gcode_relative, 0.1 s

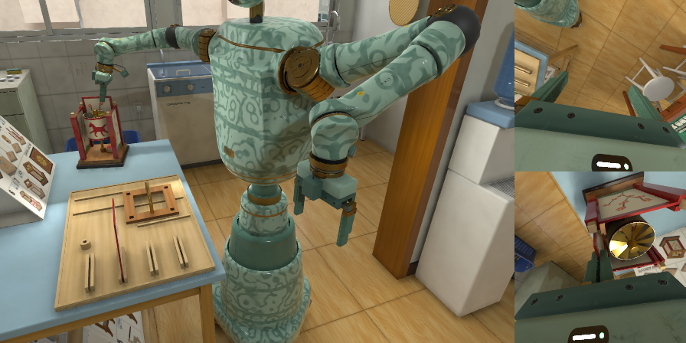R 339 -714 254, 22 -11 -97, 46 89 0, 3. L 239 484 290, 1 -1 -100, -1 100 -1, 110. Base. Camera 680 865 717, -52 -70 -48, -81 59 2

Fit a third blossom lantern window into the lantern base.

T1 G91 G1 X-0.1 Y0.2 Z-9.6 A-0.2 B-0.1 C0.0 S0.0
